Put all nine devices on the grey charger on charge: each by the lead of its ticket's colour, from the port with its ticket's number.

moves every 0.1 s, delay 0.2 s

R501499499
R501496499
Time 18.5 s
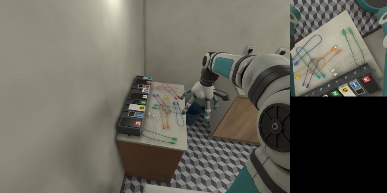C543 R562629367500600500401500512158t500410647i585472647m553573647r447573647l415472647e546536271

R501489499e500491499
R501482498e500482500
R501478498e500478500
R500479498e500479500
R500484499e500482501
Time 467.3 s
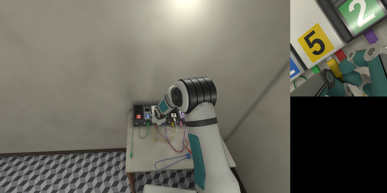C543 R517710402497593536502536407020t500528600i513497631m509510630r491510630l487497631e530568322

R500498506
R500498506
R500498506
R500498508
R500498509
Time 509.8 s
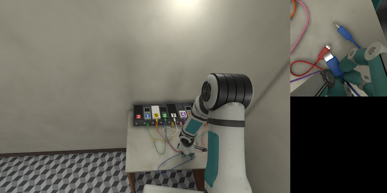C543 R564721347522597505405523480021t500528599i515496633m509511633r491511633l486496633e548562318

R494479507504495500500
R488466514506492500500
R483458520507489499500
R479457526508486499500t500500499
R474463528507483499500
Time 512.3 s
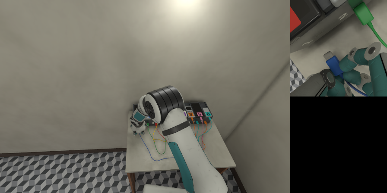C543 R484723394501595531505531405021t500528599i515495633m509511633r491511633l486496633e509580323

hold
R501498499501500500500
hold
hold
R501499500502500502500t500500501
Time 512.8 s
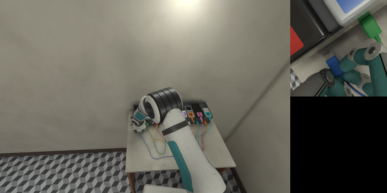C543 R484724396501595532505532405021t500528599i515495633m509511633r491511633l486496633e509581324

R501499501503500505500
R501499503
R501498505501500501500
R500499504
R500499503501500500500
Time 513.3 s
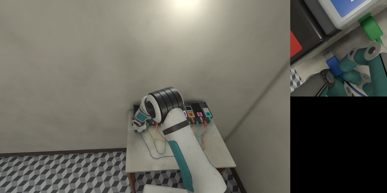C543 R484724398497594535503535406021t500528600i515495633m509511633r491511633l486496633e510581324

R501498503502500500500
R501498504503500500500
R501498504504500501500
R500498503505500501500
R500497503505500500500
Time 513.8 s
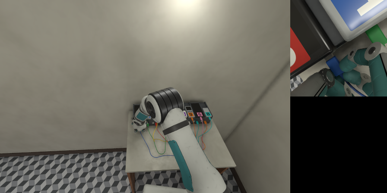C543 R484724400497593538503538407021t500528600i515496633m509511633r491511633l486497633e510582325

R500497503504500500500
R500497503504500501500
R500497504504500501500
R500497504505500500500
R500497505505500500500
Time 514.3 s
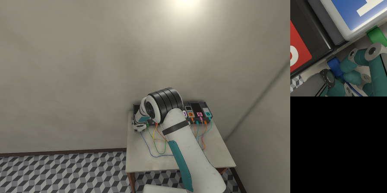C543 R484724401496590544503544410022t500528600i515497633m509512633r491512633l486497633e510581325

R500497505
R500496507503500501500
R500497508
R500497509
hold
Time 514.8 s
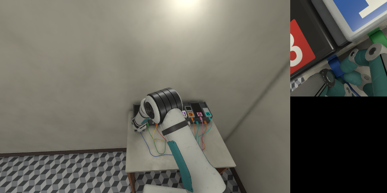C543 R484724403496587549503549413023t500528600i515497633m509513633r492513633l486498633e509582325

hold
R501498503t500499500
R501498499i496499498m498497499r501497499l504499497
R500498499t500500499
Ri496501497l505501497
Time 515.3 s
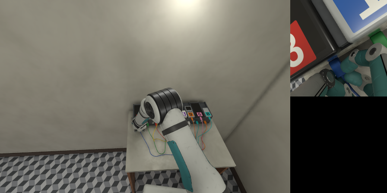C543 R484724403496587549503549413024t500528600i515497633m509513633r491513634l486497633e509581325

R501498500t500501500r502499499
hold
hold
Rt500499500i502499500m501502500r499502500l498499500
hold
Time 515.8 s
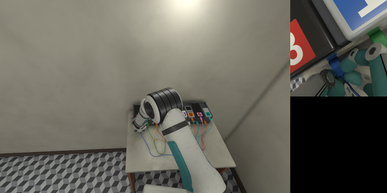C543 R484723402496587549503550413024t500528600i515497633m509513634r491513634l486497633e509581324

hold
Rt500500499i504498503m503504503r497504503l496499503
Ri504498503r496503503l496498503
Ri504498503m503503503r496503503l496498503
Rt500500501i504498503m503504502r497503502l496498503
Ri504498502m503504502r497504502l496498503
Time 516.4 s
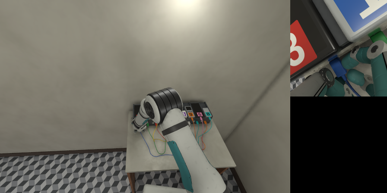C543 R484723402496587550503550413031t500528599i519495635m512518636r488517636l482495635e509581324

Rt500500499i505498502m503504502r497504502l496498502
Rt500500499i505498502m503504502r497504502l495498502
Ri505498502m503504502r497504502l495498502
Rt500500499i505498502m503504502r497504502l495498502
R501498498t500500502i520493506m513517506r487517506l480493506
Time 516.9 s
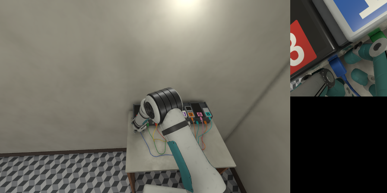C543 R484723402496587550503550413040t500528598i526492639m517523639r484523639l476492639e509581324

R501495495i520493506m513517505r487517505l480493506
R501491491i521493505m513518504r487518504l479493505
R502483487i521492502m513518502r487518502l478493502
R502477484i522492500m511515501r489516501l478493501
R502471483i520493500m509513501r491513501l481494500
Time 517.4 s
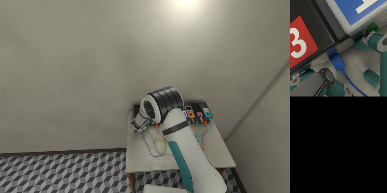C543 R484721400496587550503550413070t500528600i547485645m530541645r470541645l454485646e510579323

R502468483i513496500m507510501r493510501l486496500
R501470486i508498501m505508501r494508501l490497500
R501477490i506498501m505507500r495507500l492498501
R502488495i506498501m505507500r495507500l493498500
R501496498i506498500m505507500r495507500l493498500
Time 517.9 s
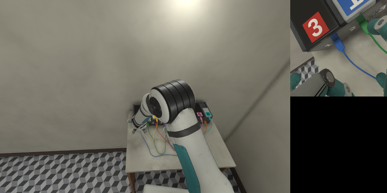C543 R484705392496586550503550414100t500528601i570477646m543559647r457559647l430477646e512565314

R501499499i506498500m504506500r496506500l494498500
hold
Rt500497514i486505499m490486499r510487499l515505499
Rt500481539i456514481m472462481r527462481l544514481
Rt500476541i450516464m469457464r531457464l550516464
